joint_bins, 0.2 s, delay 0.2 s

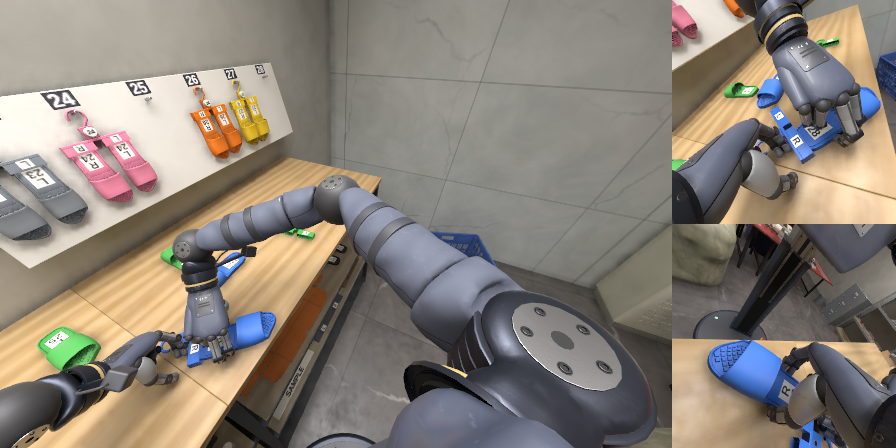R joints 88 12 -107 75 130 -80 -111, 446 7 17, 1 7 -100, -96 28 1, 52, tips 15 13 124, 23 80 125, 6 79 125, -10 43 56, -22 42 51. L joints 63 56 -82 122 52 -49 53, 457 106 17, -11 -25 -96, -90 43 -1, 30, tips 15 -24 124, 24 -69 125, 6 -69 125, -10 -40 66, -21 -39 59. Torso joints 671. Base. Head -38 40. Camera 117 -52 542, 61 -47 -64, -61 -79 0

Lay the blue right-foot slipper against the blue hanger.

128 127 128 126 128 127 128 108 128 128 128 128 128 128 128 128 128 128 128 128 128 128 128 128 128 128 128 128 128 128 79 128 128 128 128 128 128 128 128 128 128 128 128 128 128 128 128 128 128 128 128 128
